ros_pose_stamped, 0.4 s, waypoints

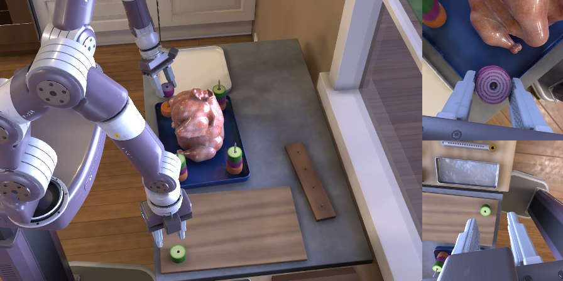R 333 -202 1134, 1 0 -100, -89 -45 -1, 40. L 236 461 929, 30 -23 -93, -62 -79 -1, 46. Base. Camera 465 -837 2195, -4 65 -76, 100 7 0
right_pose: {position: {x: 0.3333, y: -0.2019, z: 1.1344}, orientation: {x: -0.851, y: 0.525, z: -0.002, w: 0.002}}
right_gripper: {position: 0.0400}
left_pose: {position: {x: 0.2358, y: 0.4615, z: 0.9287}, orientation: {x: 0.927, y: -0.322, z: 0.183, w: 0.060}}
left_gripper: {position: 0.0455}
base: {forward: 0.0000, left: 0.0000, turn_left: 0.000}

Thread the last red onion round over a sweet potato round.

right_pose: {position: {x: 0.3338, y: -0.2015, z: 1.1342}, orientation: {x: -0.851, y: 0.525, z: -0.002, w: 0.002}}
left_pose: {position: {x: 0.2355, y: 0.4615, z: 0.8734}, orientation: {x: 0.927, y: -0.322, z: 0.183, w: 0.058}}
left_gripper: {position: 0.0432}
base: {forward: 0.0000, left: -0.0002, turn_left: 0.000}
